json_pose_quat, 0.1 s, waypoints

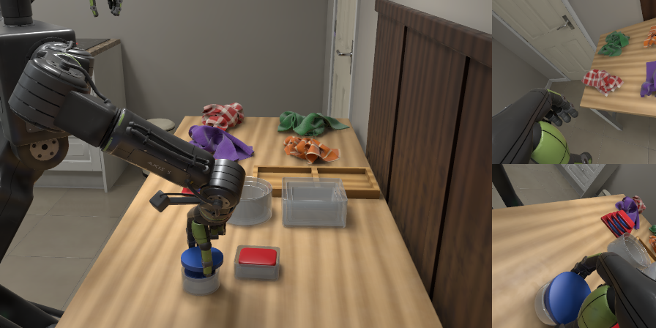R 139 -541 65, -2 0 -100, 35 94 0, 76, tips 15 2 124, 24 93 126, 6 93 125, -10 43 56, -22 42 51. L 396 370 446, 0 0 -100, -100 0 0, 55, tips 15 -12 124, 21 -82 126, 4 -82 125, -12 -83 122, -27 -84 109. Base. Camera -322 -1259 591, 58 73 -37, 78 -62 0
{"right": {"position": [0.139, -0.541, 0.065], "rotation": [0.008, -0.179, -0.984, 0.001], "gripper": 0.076, "thumb": [0.015, 0.002, 0.124], "index": [0.024, 0.093, 0.126], "middle": [0.006, 0.093, 0.125], "ring": [-0.010, 0.043, 0.056], "little": [-0.022, 0.042, 0.051]}, "left": {"position": [0.396, 0.370, 0.446], "rotation": [0.000, 0.707, -0.707, 0.000], "gripper": 0.055, "thumb": [0.015, -0.012, 0.124], "index": [0.021, -0.082, 0.126], "middle": [0.004, -0.082, 0.125], "ring": [-0.012, -0.083, 0.122], "little": [-0.027, -0.084, 0.109]}, "base": [0.000, 0.000, 0.000]}

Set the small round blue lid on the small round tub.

{"right": {"position": [0.139, -0.542, 0.065], "rotation": [0.007, -0.180, -0.984, 0.001], "gripper": 0.062, "thumb": [0.015, 0.011, 0.125], "index": [0.023, 0.089, 0.126], "middle": [0.006, 0.087, 0.125], "ring": [-0.010, 0.042, 0.056]}, "left": {"middle": [0.004, -0.081, 0.125], "little": [-0.028, -0.085, 0.109]}}
